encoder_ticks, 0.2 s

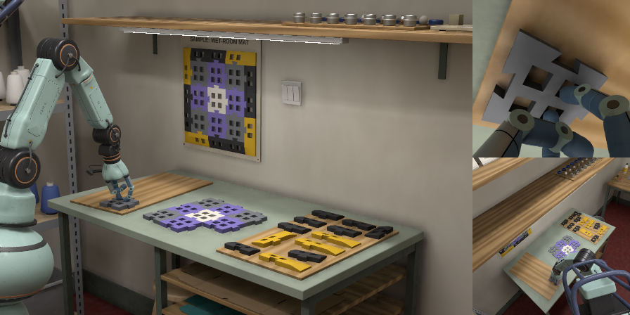R joints -8 14 127 -5 16 6, 398 55 31, 21 2 -98, 97 10 21, 28, tips 0 28 103, 17 9 147, -17 9 147. Torso joints 195. Base. Camera -1074 -1887 749, 71 66 -23, 68 -73 0
1962,2208,3497,1988,2231,2118,28,0,28,103,17,9,147,-17,9,147,195,0,0,2048

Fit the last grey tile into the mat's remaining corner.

1962,2215,3499,1985,2222,2121,28,0,28,102,17,9,147,-17,9,147,195,0,0,2048
